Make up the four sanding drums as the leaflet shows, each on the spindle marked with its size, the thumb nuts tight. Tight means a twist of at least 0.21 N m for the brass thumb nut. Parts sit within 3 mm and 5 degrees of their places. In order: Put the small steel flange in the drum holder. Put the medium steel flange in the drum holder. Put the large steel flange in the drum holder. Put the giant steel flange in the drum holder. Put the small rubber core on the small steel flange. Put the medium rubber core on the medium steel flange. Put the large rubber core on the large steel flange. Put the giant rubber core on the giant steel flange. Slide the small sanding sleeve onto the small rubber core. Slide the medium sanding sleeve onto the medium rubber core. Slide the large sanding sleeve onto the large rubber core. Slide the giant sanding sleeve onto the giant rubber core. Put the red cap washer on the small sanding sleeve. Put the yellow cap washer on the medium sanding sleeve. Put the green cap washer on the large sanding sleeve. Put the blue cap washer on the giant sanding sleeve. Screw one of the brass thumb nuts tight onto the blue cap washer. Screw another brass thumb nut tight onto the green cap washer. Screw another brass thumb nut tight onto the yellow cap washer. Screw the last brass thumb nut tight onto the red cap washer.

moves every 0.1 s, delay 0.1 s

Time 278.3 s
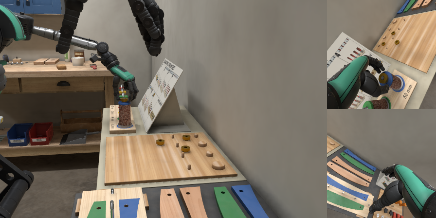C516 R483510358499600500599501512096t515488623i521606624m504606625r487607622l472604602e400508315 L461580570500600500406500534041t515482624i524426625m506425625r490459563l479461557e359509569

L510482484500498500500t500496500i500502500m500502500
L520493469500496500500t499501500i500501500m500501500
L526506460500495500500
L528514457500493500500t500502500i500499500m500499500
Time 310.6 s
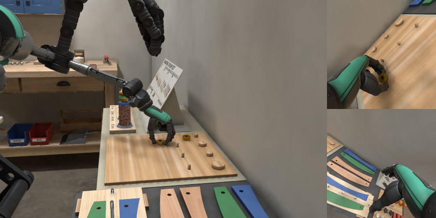C516 R483510357499600500599501512096t515488623i521606624m504606625r487607622l472604602e400509315 L499610523500600500400500505028t515477625i524435626m506432626r490460566l479461559e400540558

Lt501491498i499502499m500506499
Lt501491498i499504499r500500497
Lt501490498i499505499m500505499r500500497l501499498
Lt501488497i499506498m500506498l501499498
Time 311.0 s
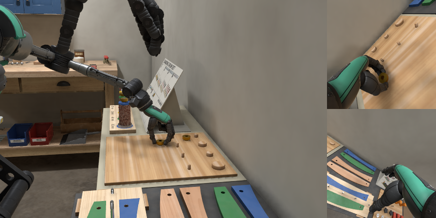C516 R483510358499600500599501512096t515488623i521606624m504606625r487607622l472604602e400509315 L499610523500600500400500505025t515475624i524435625m506435625r490460563l479461556e400540558

Lr500500497l501499498
Lt501487497r500500497l500500498
L500498500m500506498l500500498
L500494501r500499497l500500498
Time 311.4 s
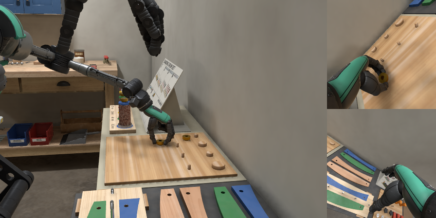C516 R483510358499600500599501512096t515488623i521606624m504606625r487607622l472604602e400509315 L499610523500600500400500505024t515475624i524435625m506436625r491460560l479460554e400540558

L499485502500499500500t501487497i499506498l500499498
L497475505500497500500
L492468516500494500500t501486497m500507498r499499499
L487466528500491500500i499507499l500499499
